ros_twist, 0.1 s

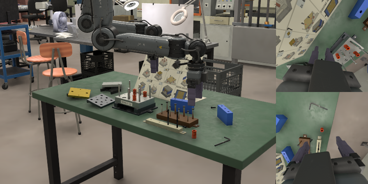R 392 -333 171, 0 0 -100, -50 -87 0, 94. L 300 199 170, 0 0 -100, -43 -90 0, 26. Base. Camera 38 -1698 622, 9 95 -29, 100 -9 -2

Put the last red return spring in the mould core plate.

right_twist: {linear: {x: 0.004, y: 0.001, z: -0.191}, angular: {x: 0.00, y: 0.00, z: 0.00}}
right_gripper: {position: 0.055}
left_twist: {linear: {x: 0.000, y: 0.000, z: 0.000}, angular: {x: 0.00, y: 0.00, z: 0.00}}
left_gripper: {position: 0.026}
cmd_vel: {linear: {x: 0.000, y: 0.000}, angular: {z: 0.00}}
